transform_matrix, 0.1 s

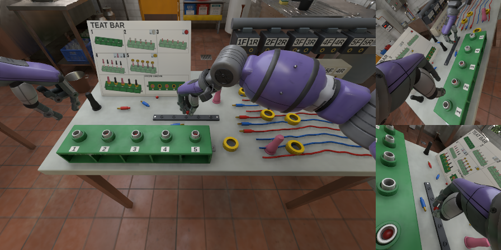R 550 -2 883, 0 0 -100, 64 77 0, 6, tips 15 36 125, 24 58 126, 7 56 126, -10 42 59. L 430 289 1002, 0 1 -100, -76 65 0, 11, tips 15 -28 124, 15 -65 125, 6 -44 74, -10 -40 66. Base. Head 0 50. Camera 181 0 1245, 64 0 -77, 0 -100 0
right matrix: -0.767 0.641 0.005 0.550 0.641 0.767 0.001 -0.002 -0.003 0.004 -1.000 0.883; gripper: 0.006; thumb: 0.015 0.036 0.125; index: 0.024 0.058 0.126; middle: 0.007 0.056 0.126; ring: -0.010 0.042 0.059
left matrix: -0.655 -0.756 0.002 0.430 -0.756 0.655 0.007 0.289 -0.007 0.004 -1.000 1.002; gripper: 0.011; thumb: 0.015 -0.028 0.124; index: 0.015 -0.065 0.125; middle: 0.006 -0.044 0.074; ring: -0.010 -0.040 0.066
base: 0.000 0.000 0.000
head: 0.000 0.871

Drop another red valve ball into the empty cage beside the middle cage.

right matrix: -0.863 0.506 0.004 0.512 0.506 0.863 0.002 0.024 -0.003 0.004 -1.000 0.914; gripper: 0.000; thumb: 0.015 0.043 0.123; index: 0.023 0.053 0.124; middle: 0.006 0.053 0.124; ring: -0.010 0.042 0.058
left matrix: -0.655 -0.756 0.002 0.430 -0.756 0.655 0.008 0.289 -0.007 0.004 -1.000 1.002; gripper: 0.012; index: 0.015 -0.066 0.125
